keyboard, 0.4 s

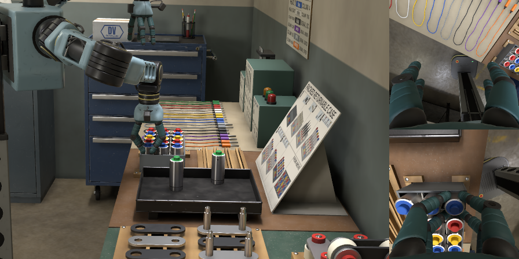R -119 523 1757, 0 100 0, -100 0 -2, 11, tips 19 -13 130, 19 15 130, -19 15 130, -19 -13 130. L -181 266 2235, 0 100 0, 44 0 -90, 112, tips 19 66 131, 19 -66 131, -19 -66 131, -19 66 131. Base. Camera 603, 1 26 97, 100 -3 0

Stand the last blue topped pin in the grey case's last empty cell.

R> d1 r16 z16 thumb 0 -15 2 index 0 18 4 middle -1 18 4 ring -1 -19 4
